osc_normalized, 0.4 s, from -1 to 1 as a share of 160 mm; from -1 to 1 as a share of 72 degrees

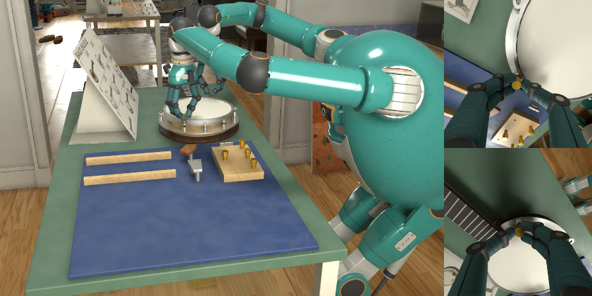R 482 -255 89, 0 0 -100, -84 54 0, 7, tips 0 -13 145, 12 12 146, -12 12 146. L 573 -43 88, -1 0 -100, -83 -56 0, 7, tips 0 13 145, 12 -11 146, -12 -12 146. Base. Camera 601 1279 568, -9 -91 -41, -99 10 0

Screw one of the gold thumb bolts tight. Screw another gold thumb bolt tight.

[-0.004, -0.005, 0.000, -0.001, -0.001, -0.651, 1.00, 0.000, -0.064, 0.027, 0.000, 0.039, 0.011, 0.000, 0.043, 0.016, -0.001, 0.010, 0.000, 0.001, 0.000, -0.650, 1.00, 0.000, 0.065, 0.028, 0.000, -0.035, 0.013, 0.000, -0.045, 0.015, 0.000, 0.000, 0.000]
